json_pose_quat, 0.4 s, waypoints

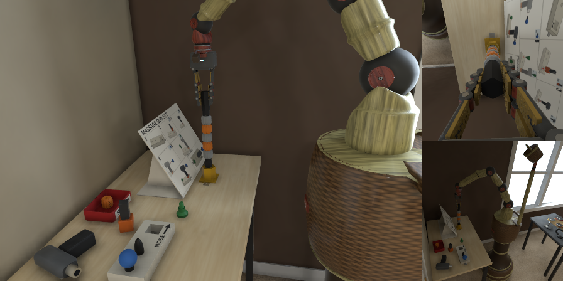R 553 -333 1099, -1 1 -100, 100 -9 -1, 28. Base. Camera 340 821 1370, 16 -92 -35, -99 -15 -4
{"arm": {"position": [0.553, -0.333, 1.099], "rotation": [0.007, -0.737, -0.676, -0.001], "gripper": 0.028}, "base": [0.000, 0.000, 0.000]}

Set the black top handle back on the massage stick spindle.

{"arm": {"position": [0.552, -0.332, 1.096], "rotation": [0.004, -0.958, -0.288, 0.001], "gripper": 0.000}}
